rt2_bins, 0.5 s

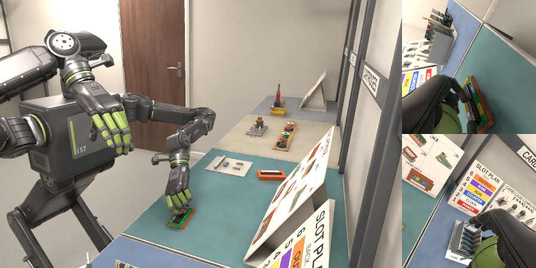R 401 -169 307, 0 0 -100, 100 0 0, 96, tips 15 -12 123, 21 106 124, 4 106 125, -13 107 122, -28 104 102. L 442 57 14, 44 7 -89, -21 98 -3, 20, tips 16 -23 107, 17 -70 108, 6 -45 64, -10 -42 57, -22 -41 52. Base. Camera 908 -569 538, -52 79 -33, 84 55 1

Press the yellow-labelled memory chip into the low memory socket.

0 128 128 128 128 128 128 0 128 128 128 128 128 128 128 128 128 128 128 128 128 128 128 124 131 131 134 106 131 242 129 127 127 128 129 127 128 128 128 128 127 127 128 128 128 128 128 128
